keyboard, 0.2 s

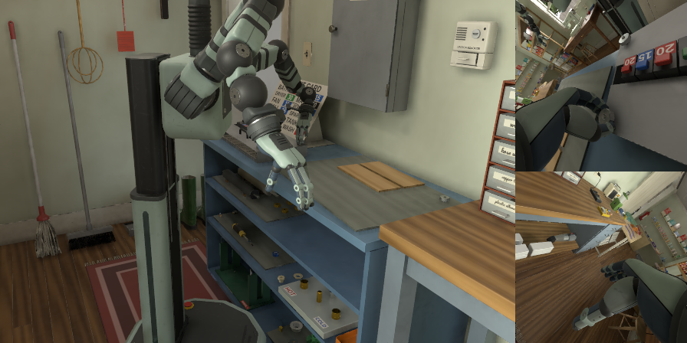R 61 318 768, 0 100 0, 69 0 -72, 81, tips 13 -10 103, 18 89 104, 3 90 105, -11 90 102. L 184 498 1790, 1 100 -2, 22 1 97, 20, tips 13 -25 104, 20 -58 105, 5 -57 105, -9 -36 47. Base. Camera 566, 0 33 94, 100 -1 0

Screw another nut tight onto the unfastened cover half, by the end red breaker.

L> x15 thumb -1 2 1
